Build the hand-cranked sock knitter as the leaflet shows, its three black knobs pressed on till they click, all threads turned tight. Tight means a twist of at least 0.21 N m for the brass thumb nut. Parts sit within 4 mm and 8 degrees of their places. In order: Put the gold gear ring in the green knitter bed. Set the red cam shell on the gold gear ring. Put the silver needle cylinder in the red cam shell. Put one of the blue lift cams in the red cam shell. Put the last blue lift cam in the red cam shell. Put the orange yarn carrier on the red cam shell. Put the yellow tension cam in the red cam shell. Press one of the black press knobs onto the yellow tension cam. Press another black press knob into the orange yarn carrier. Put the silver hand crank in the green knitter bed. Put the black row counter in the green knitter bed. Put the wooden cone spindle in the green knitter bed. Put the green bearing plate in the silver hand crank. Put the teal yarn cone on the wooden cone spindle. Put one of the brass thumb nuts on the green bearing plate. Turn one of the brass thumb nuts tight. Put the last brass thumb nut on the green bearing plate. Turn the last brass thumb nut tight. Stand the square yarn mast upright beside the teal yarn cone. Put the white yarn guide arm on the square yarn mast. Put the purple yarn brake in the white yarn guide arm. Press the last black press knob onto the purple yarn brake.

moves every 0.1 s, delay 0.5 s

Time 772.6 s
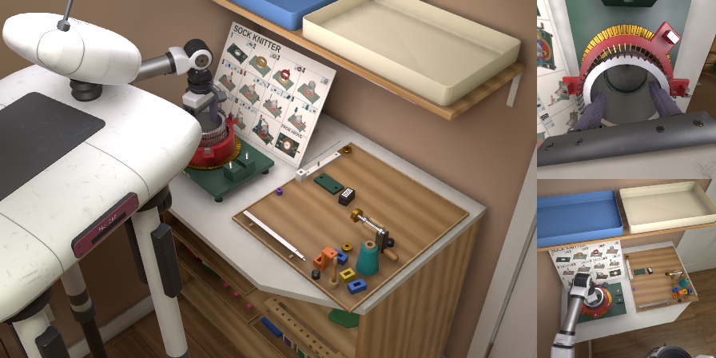C541 R450766608500600500445500417069e370715565

R500489500
R500488500
R500487500
R500486499500502500500
R501484498500504500500
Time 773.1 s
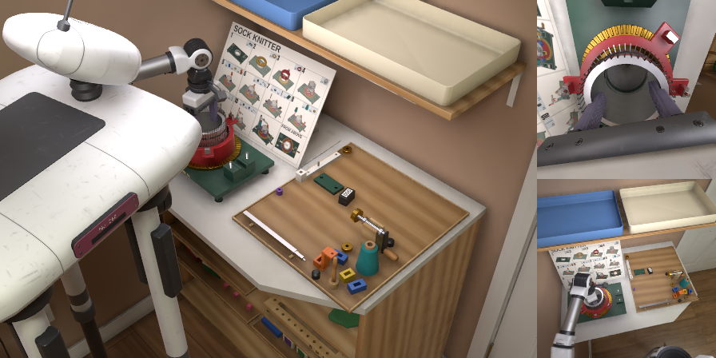C541 R450765608500600500445500417069e370714565

R504482496500506500481
R511480487500509500500
R518481477500512500500
R526488468500514500500
R531496462500516500500
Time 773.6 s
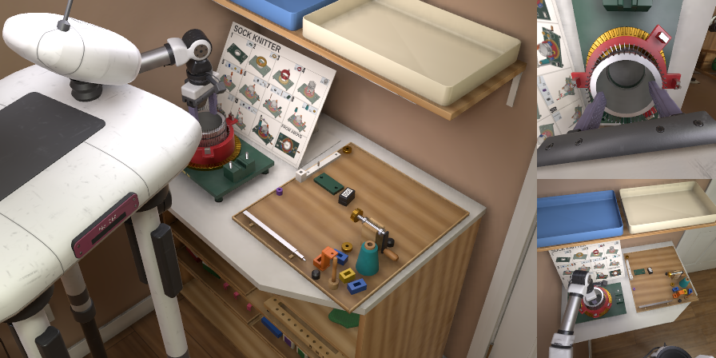C541 R450758608500600500443500418069e371711565

R534503459499517500500
R534506459499517500500
R534507459500517500500
R534507458500517500500
R534507458500517500500
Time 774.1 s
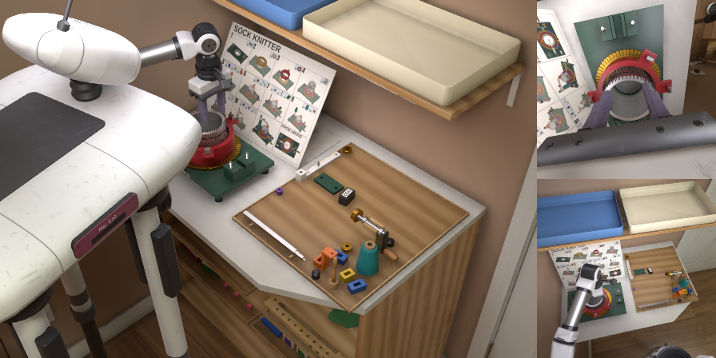C541 R459750597500600500428500431050e374707566

R533507459499517500500
R533507459499517500500
R534507459500517500500
R534507459500517499500
R534507459500517499500
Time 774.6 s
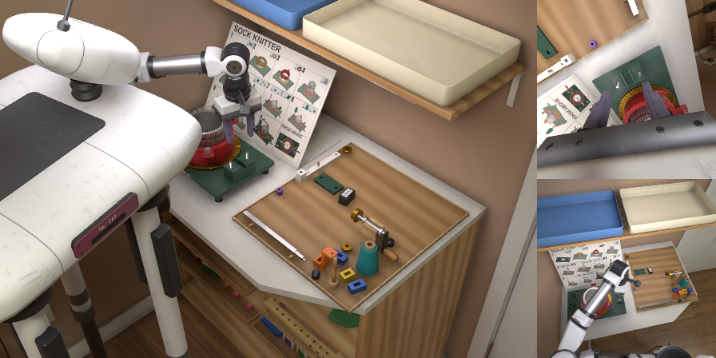C541 R478753576500600500410500456050e387706574

R534507460499517500500
R534507460499517500500
R534506459500517500500
R534506459500517499500
R534507459500517499500
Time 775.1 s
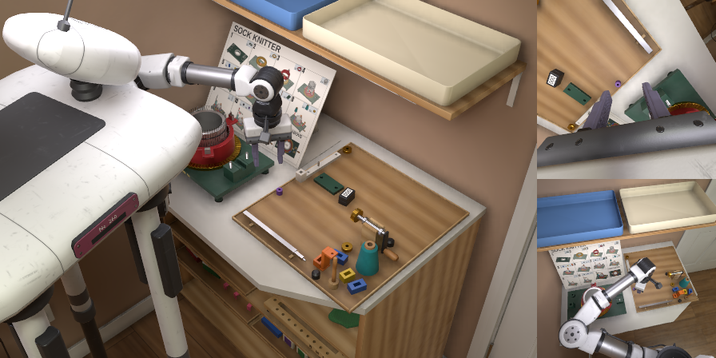C541 R496756554500600500401500486050e408705581

R534507459500516500500
R534508459500517500500
R533510460499517499500
R531518463499517499500
R527525467500516500500
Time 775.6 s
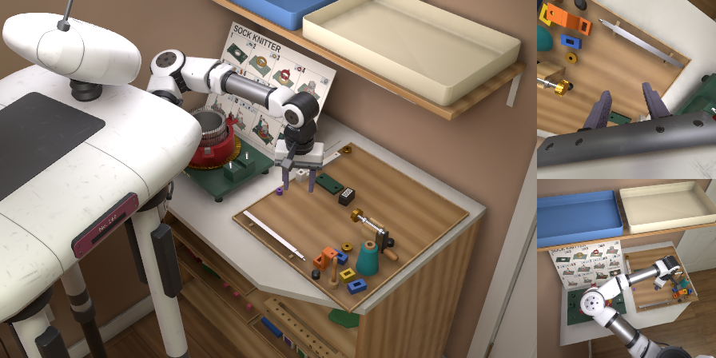C541 R515760533500600500402500518050e437705583

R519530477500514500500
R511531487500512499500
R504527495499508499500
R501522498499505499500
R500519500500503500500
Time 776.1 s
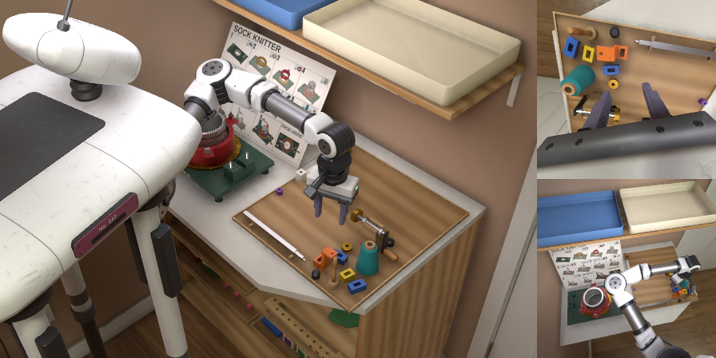C541 R533767513500600500412500547050e464707575

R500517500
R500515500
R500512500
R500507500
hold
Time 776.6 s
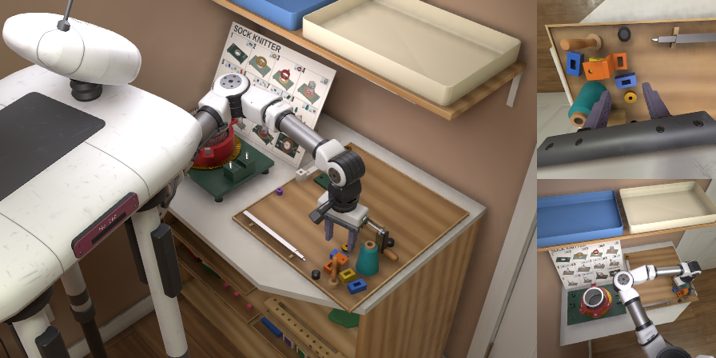C541 R537781508500600500420500561050e473715572

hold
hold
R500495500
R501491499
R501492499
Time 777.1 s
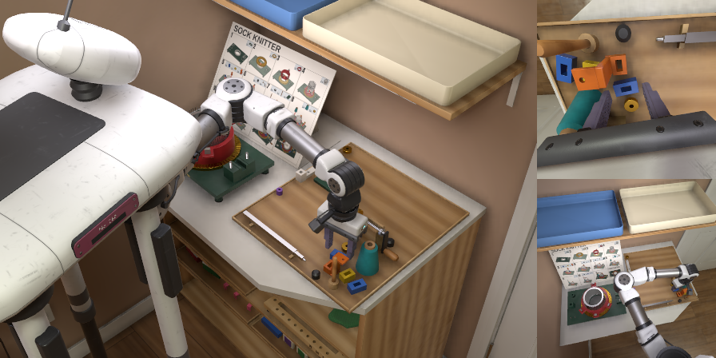C541 R537787508500600500421500561050e474719572

hold
R500500500
hold
hold
hold
R500509500
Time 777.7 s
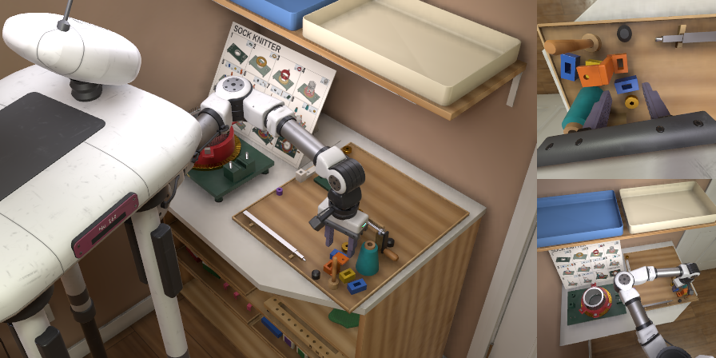C541 R537785507500600500421500561050e474717572

R500517500
R500518500
R500512500
R500508500
R499505500
R500503500
hold
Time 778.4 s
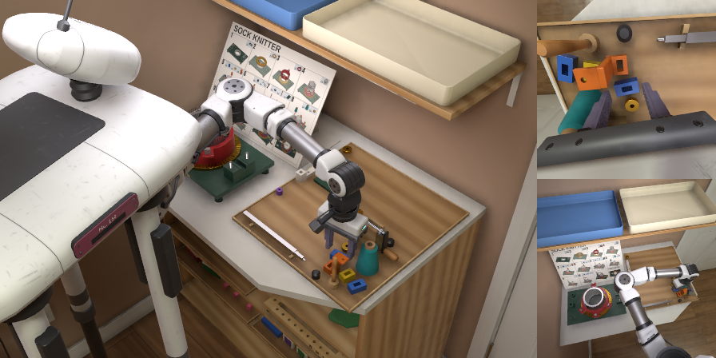C541 R537788507500600500421500561050e475719572

R500500500
R500500500500500499460
R500500500500500499460
R500500500500500500460
hold
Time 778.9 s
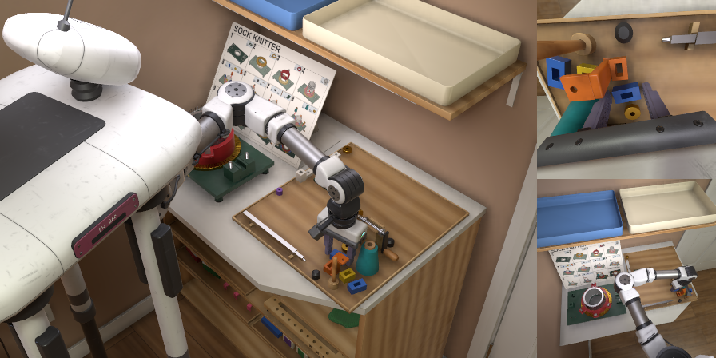C541 R537792507500600500421500561050e475721572

R500500500500500500460
hold
hold
hold
hold
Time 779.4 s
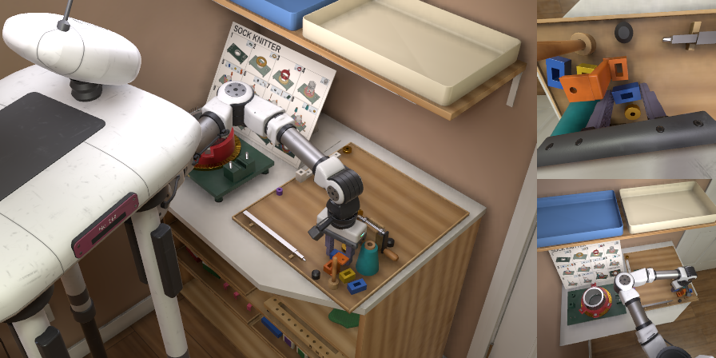C541 R537792507500600500421500561040e475721572

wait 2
R499491501500499500500
R497481503500497500500
R492473508500495500500
R485471515500494500500
R476473523500492500500
R468477530500491501500
R464482535500490501500
R463485536500490501500
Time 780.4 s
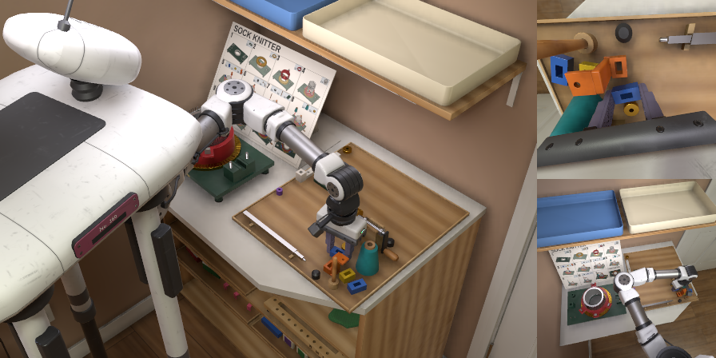C541 R537789508501600500420500560039e474719572

R462487537500490500500
R462488536500491500500
R462488536500491501500
R462488536500490501500
R463487537500490500500e441501499
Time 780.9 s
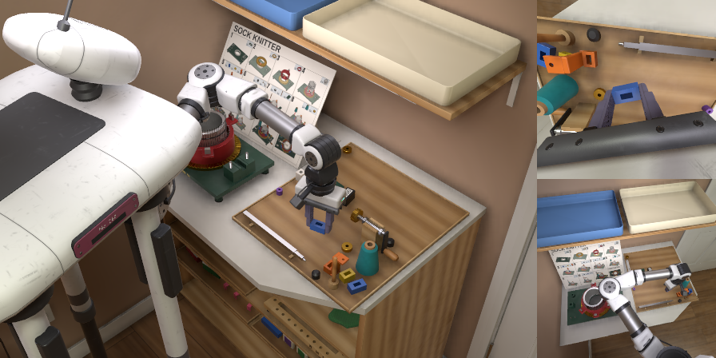C541 R523776520501600500412501547039e455712580

R462487536500490500500
R462488536500491501500
R463488536500491501500
R463487536500490501500
R463487537501490500500
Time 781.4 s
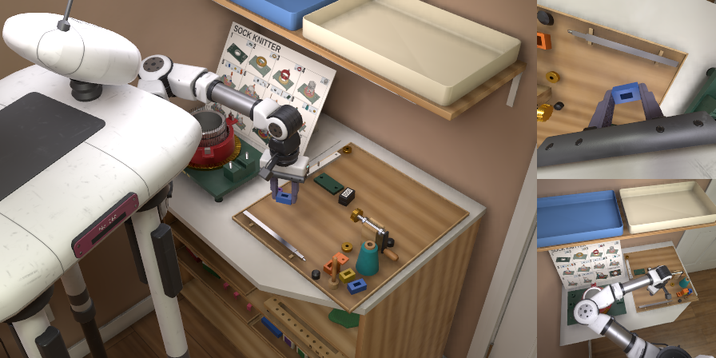C541 R503769539501600500405501531039e424709584

R463487537501490500500
R463488536500491501500
R465489534500491501500
R467490532500491500500
R471493528500492500500
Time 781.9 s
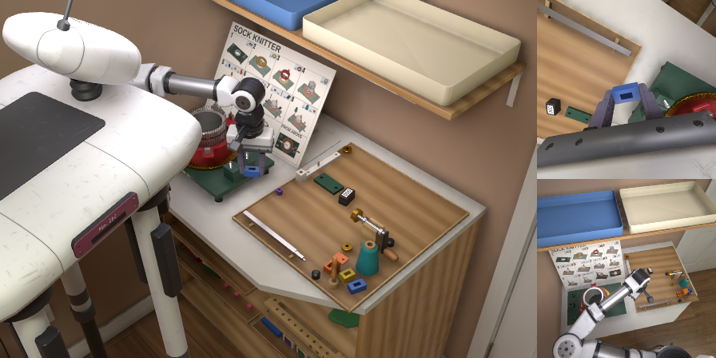C541 R482762558500600499401500514039e394710578

R474497524500494500500
R480504519501495501500
R486509514501496501500
R493512508500497500500
R498512503
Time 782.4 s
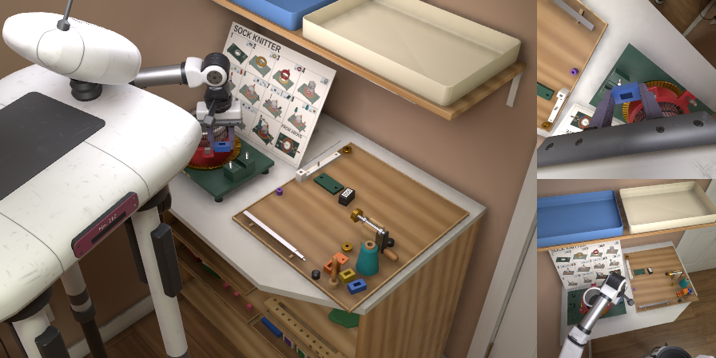C541 R463756576500600500400500496039e373711567

R500507500500500500500
hold
hold
R500505500
R500509500
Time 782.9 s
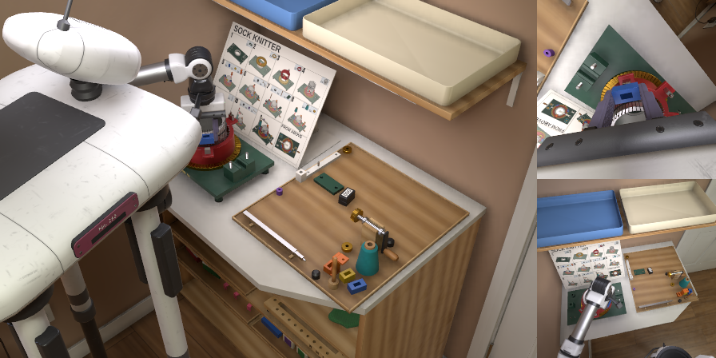C541 R453759585500600500401500488039e366714562

R500509500
R500507500
R500506500
R500505500
R500503500
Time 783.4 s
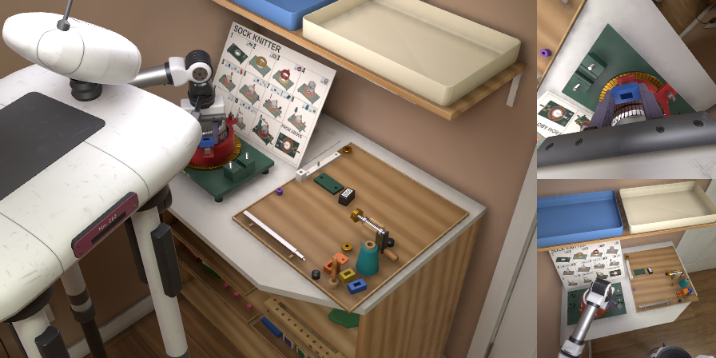C541 R453761585500600500401500488039e366716562

hold
hold
hold
R501503499
R500507500
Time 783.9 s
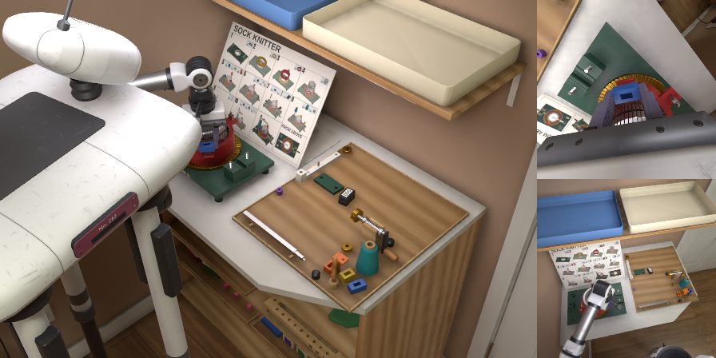C541 R453765585500600500401500488039e366718562

R500508500
R500506500
hold
R500502500
hold
hold
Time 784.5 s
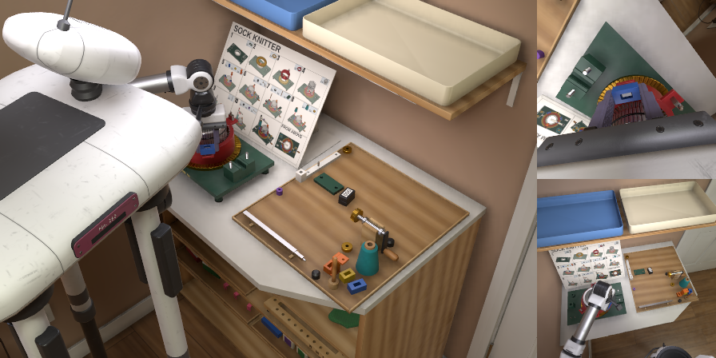C541 R453768585500600500401500488039e366718562

R500502500500501500510
R500502500500501500508
hold
hold
hold
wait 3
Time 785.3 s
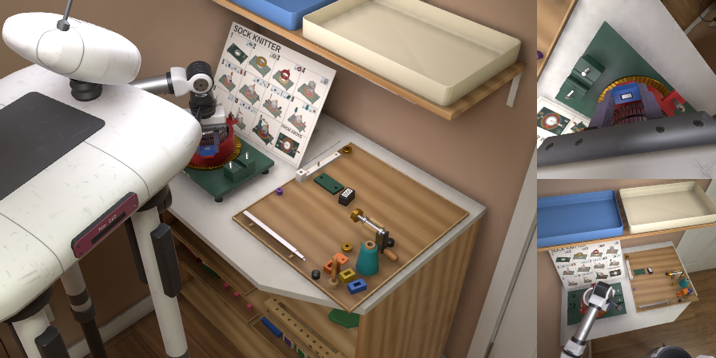C541 R453768585500600500401500488040e366719562

R500496500
R500492500
R500489500500499500500
R501488499
R502488498500497500500
R504488495499495500481
R509488489500493500500
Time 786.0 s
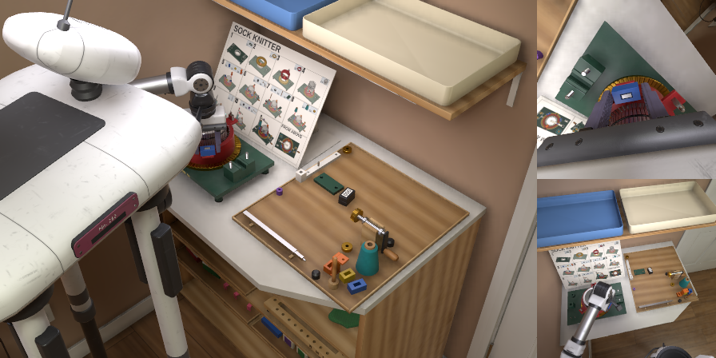C541 R453768585500600500401500488047e366719562

R516490482500491500500
R524494473500487500500
R531497466500483500500
R535500461500482500500
R536502459500481500500
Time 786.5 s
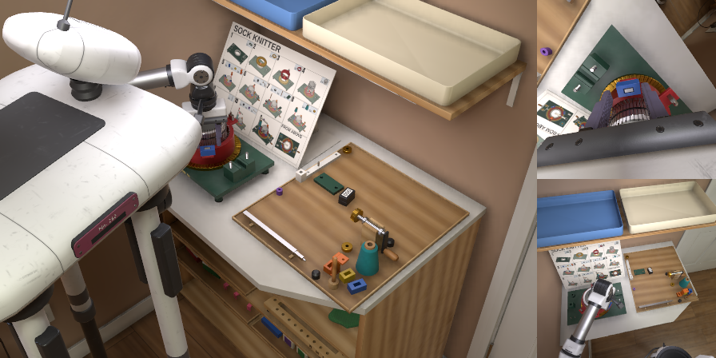C541 R454761583500600500401500483047e367716562

R536504460500480500500
R537504459499480500500
R537504459499481499500
R536503459500481499500
R536503460500480500500e557497513
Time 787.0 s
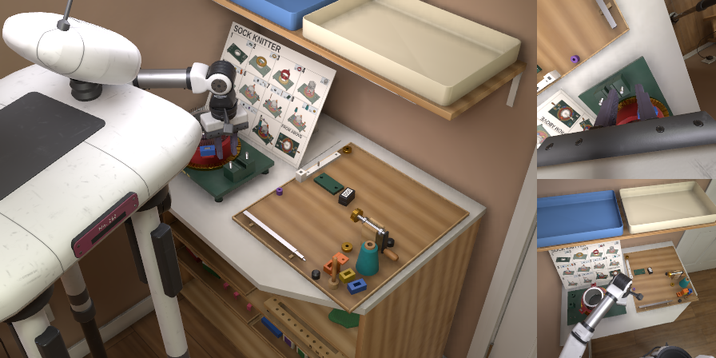C541 R470759567500600500410500457028e377707569

R537503460500480500500e560501511
R537504460500481499500e561505508
R537503460500481499500e562505503
R536503459500480500500e562500497
R537504459500480500500e563502492
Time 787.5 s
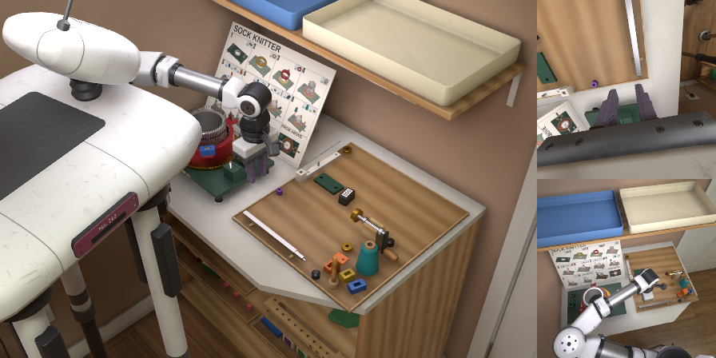C541 R489761546500600500430500428028e402697577

R537503459500481499500e561507489
R537504460500481499500e557504484
R536503460500480499500e554497478
R536503459500480499500e551494474
R537503459500481499500
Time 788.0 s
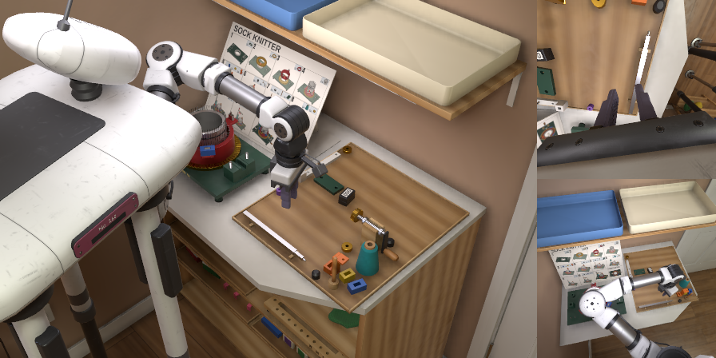C541 R509763525499600500460500409028e435698581

R537505460500481500500
R535510462500481500500
R532517464500481499500
R525524473500484499500
R517529482499486499500
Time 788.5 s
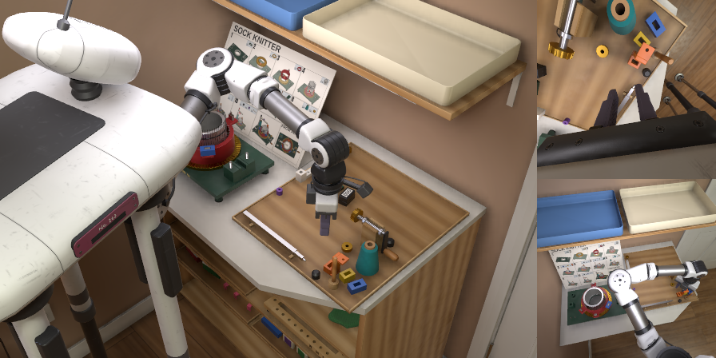C541 R529765504500600500494500400028e466698572

R508529491499488499500
R503527497500490500500
R501523499500493500500
R500518500500496500500
R500510500
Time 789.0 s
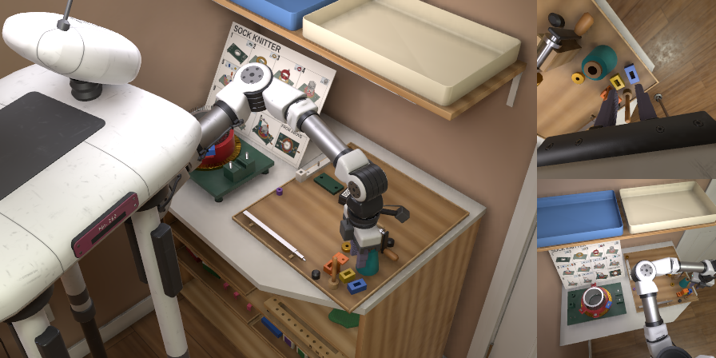C541 R546773487499600500526501403028e488699556

hold
hold
hold
R499507501
R499514501500500499500
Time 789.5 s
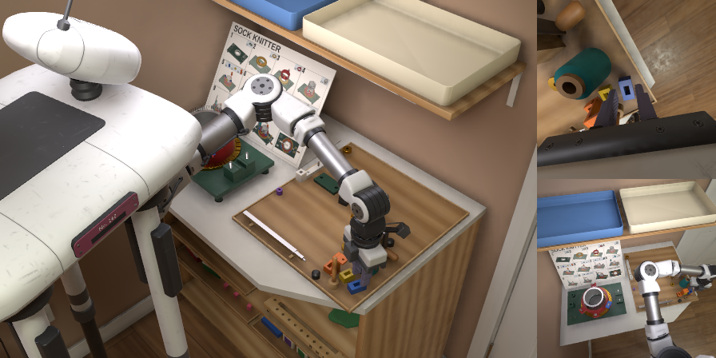C541 R547786485500600500539500408028e493705553

R499515500
R500510500
R499505500
hold
R500500500
R500500500500500500472
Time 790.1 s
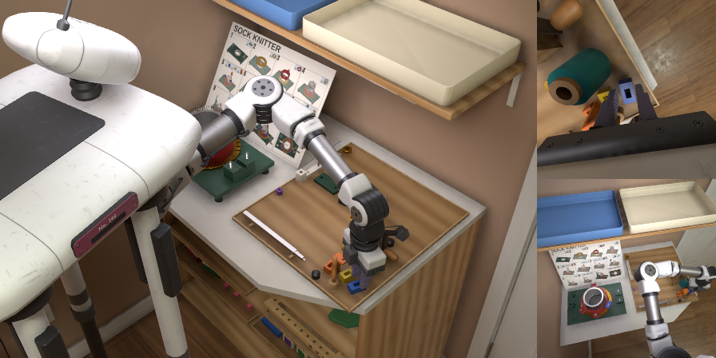C541 R547789485500600500539500408028e493707554

hold
hold
hold
hold
hold
hold
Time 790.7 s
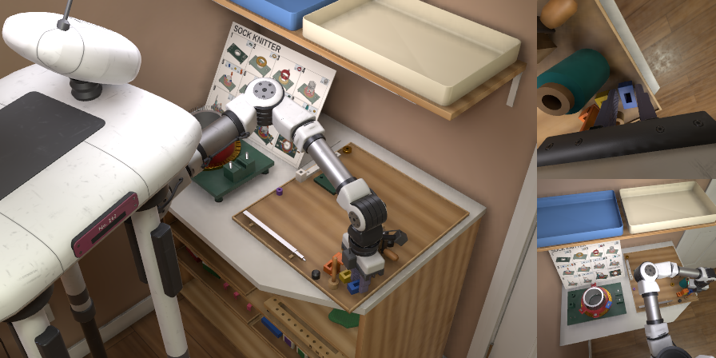C541 R547791485501600500539500408028e493708554

hold
R500490500500499500500
R500479500500498500500
R500467501500496500500
R499460503500495500500
R493457513500494500500e483481510
R487459524500493500500e476493521
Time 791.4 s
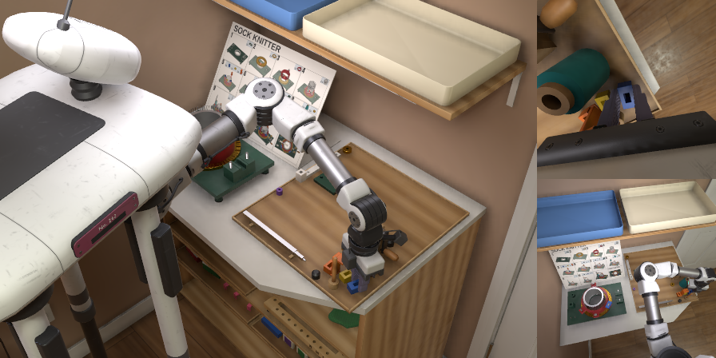C541 R547791485500600500539500408022e493708554

R480468536500492501500e468499530
R475479543500492501500
R471488545500492500500
R468492545500493500500
R467493545500493501500e452505528
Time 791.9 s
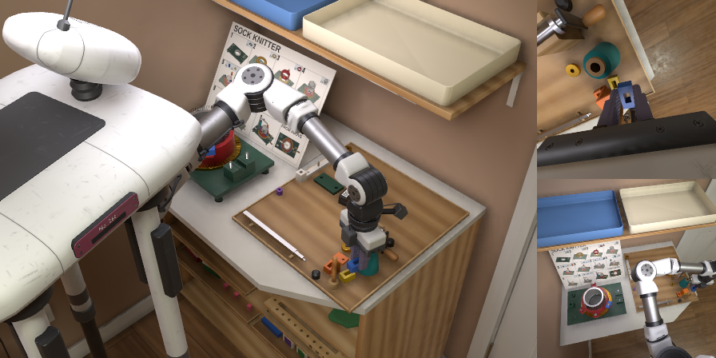C541 R545772489501600500547500412022e488699556

R467493545501493501500e452516528
R466493544500492501500e449514524
R465493543500492500500
R465493542500492500500
R464494542500493501500
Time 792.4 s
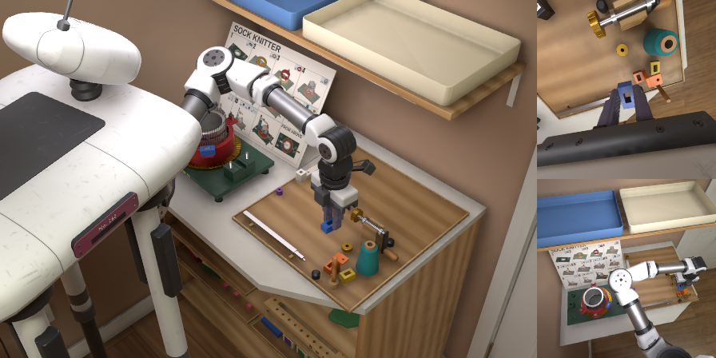C541 R530763511501600500559499419022e466697571

R464493542500493501500
R463493541500493500500
R463493541501492500500
R463493541501492501500
R463493540500493501500e447499488
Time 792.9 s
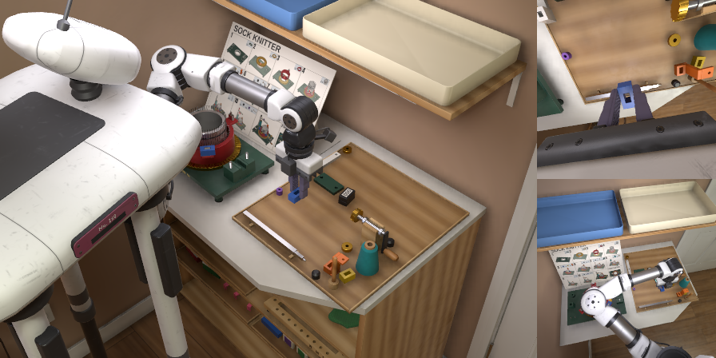C541 R511759533501600500569499428022e437701582

R462493540500493501500
R462492540500492500500
R462493540500492500500
R462493540500492500500
R462493539500493501500
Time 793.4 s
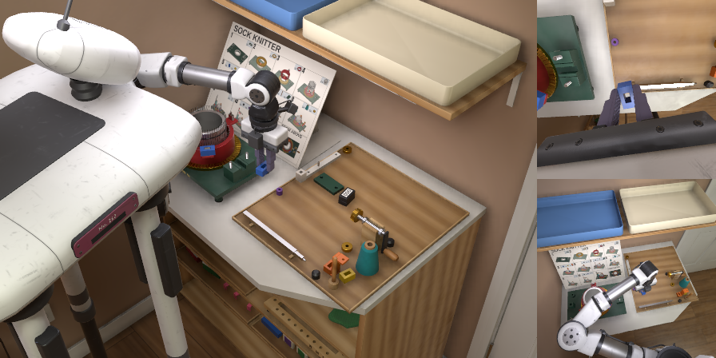C541 R491756555500600500579500438022e407703580

R462492539500493501500
R461493539500492500500
R461493539500492500500e474497480
R461493539501493500500e479488479
R461492539501493501500e483490482
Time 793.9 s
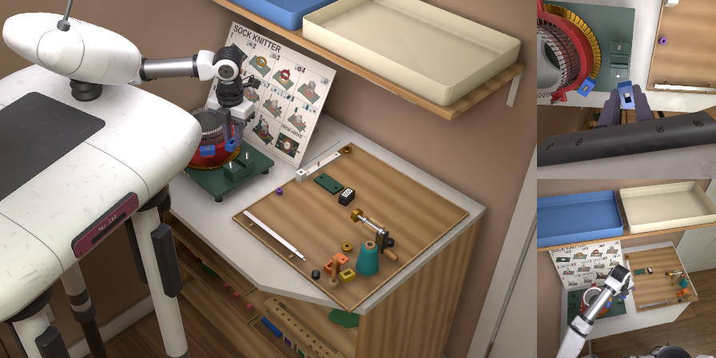C541 R470752575501600500587499450022e382705571

R461493538500492500500e486498486
R463497537500493500500
R465501534501493500500
R471509527501494501500
R478517521500495501500
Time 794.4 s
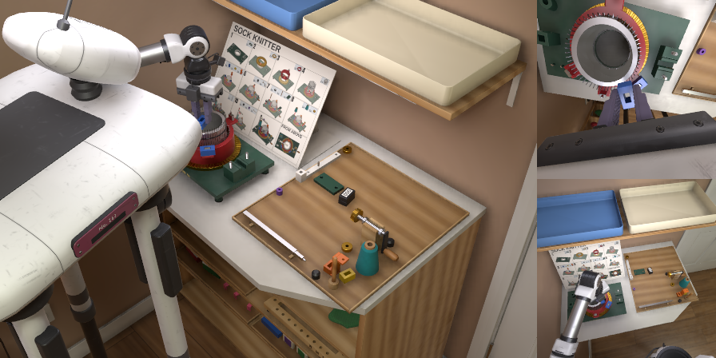C541 R449748596501600500592499462022e368704560

R487522513500496500500
R494523507500497500500
R498518502
R500513500500499500500
R500507500
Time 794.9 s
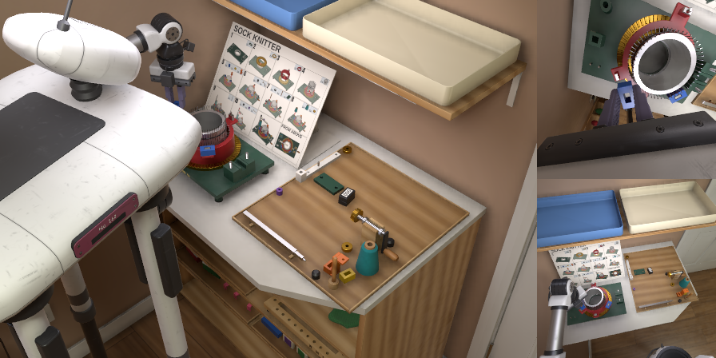C541 R430750612500600500596500474022e362705555

hold
hold
hold
R500505500
R499509500
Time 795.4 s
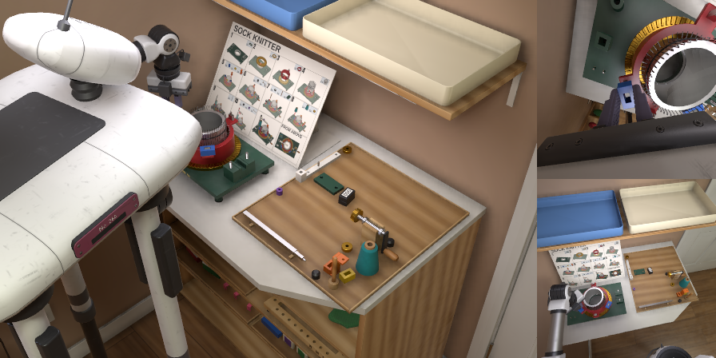C541 R428759615500600500597500478022e361710555

R499510500
R500507500
R500506500
R500505500
R500503500
R500501500
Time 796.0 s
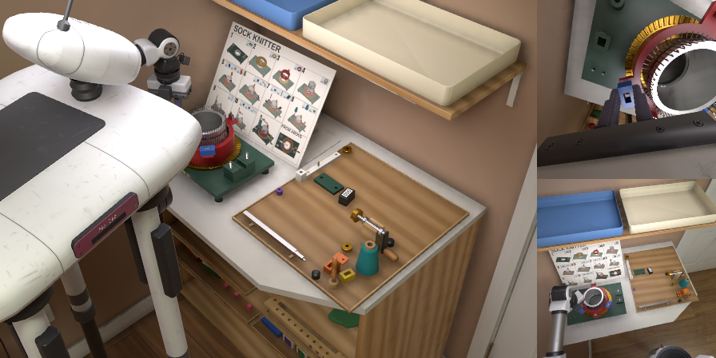C541 R427762615500600500597500478022e360712555

hold
hold
R500503500
R500507500
R500508500
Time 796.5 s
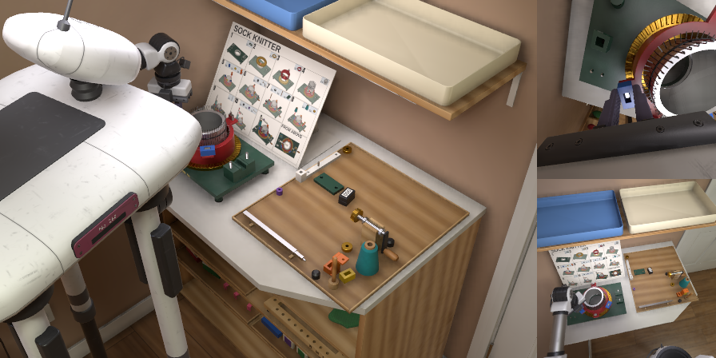C541 R427765615500600500597500478022e360713555

R500506500
hold
hold
R500501500500500500510
R500501500500500500508
hold
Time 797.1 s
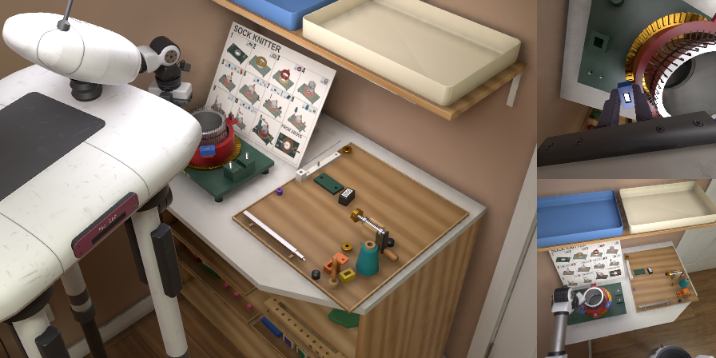C541 R427767615500600500597500478022e360714555

hold
hold
hold
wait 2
R500493500
R500486500
